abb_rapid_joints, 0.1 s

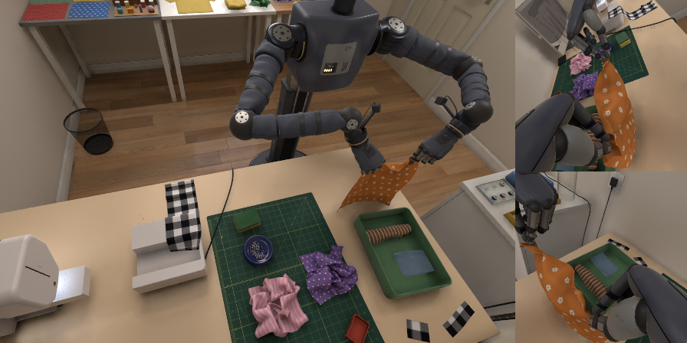R joints 67 37 -71 116 55 -66 61, 494 -8 1007, -13 32 -94, 93 37 0, 0, tips 15 36 125, 17 50 125, 7 45 63, -10 43 56, -22 42 51. L joints 73 57 -73 103 103 -64 -31, 501 183 1006, -7 -2 -100, -31 95 0, 0, tips 12 -39 125, 16 -52 126, 6 -45 62, -10 -43 56, -22 -42 51. Torso joints 729. Base. Camera 874 -573 1677, -54 23 -81, 28 96 8
T_ROB_R: MoveAbsJ [66.5,37.0,-70.6,115.9,55.1,-65.6,61.4], vmax, fine, tool0;
T_ROB_R: g_MoveTo 0.0;
T_ROB_R: Set_thumb [14.7,35.9,125.2];
T_ROB_R: Set_index [16.9,49.6,125.0];
T_ROB_R: Set_middle [6.7,44.7,63.0];
T_ROB_R: Set_ring [-10.2,42.7,55.8];
T_ROB_R: Set_little [-21.9,41.7,50.8];
T_ROB_L: MoveAbsJ [73.1,57.1,-73.1,102.7,103.2,-63.6,-30.7], vmax, fine, tool0;
T_ROB_L: g_MoveTo 0.0;
T_ROB_L: Set_thumb [12.2,-39.1,125.1];
T_ROB_L: Set_index [16.5,-52.0,125.8];
T_ROB_L: Set_middle [6.4,-44.7,62.4];
T_ROB_L: Set_ring [-10.0,-43.3,56.0];
T_ROB_L: Set_little [-22.0,-42.0,51.0];
Set_torso [728.7];
Set_base [0.0,0.0,0.0];

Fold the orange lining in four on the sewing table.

T_ROB_R: MoveAbsJ [68.0,36.5,-70.2,114.7,57.1,-66.5,59.8], vmax, fine, tool0;
T_ROB_R: Set_thumb [17.8,62.9,114.2];
T_ROB_R: Set_index [21.9,26.3,113.0];
T_ROB_R: Set_middle [6.7,44.7,62.9];
T_ROB_R: Set_little [-21.5,41.7,50.8];
T_ROB_L: MoveAbsJ [74.2,57.0,-72.8,102.4,102.6,-63.8,-27.9], vmax, fine, tool0;
T_ROB_L: g_MoveTo 0.5;
T_ROB_L: Set_thumb [16.2,-53.6,120.3];
T_ROB_L: Set_index [18.5,-38.8,121.0];
T_ROB_L: Set_middle [6.4,-44.7,62.3];
T_ROB_L: Set_ring [-10.2,-43.5,55.9];
T_ROB_L: Set_little [-21.3,-41.2,51.2];
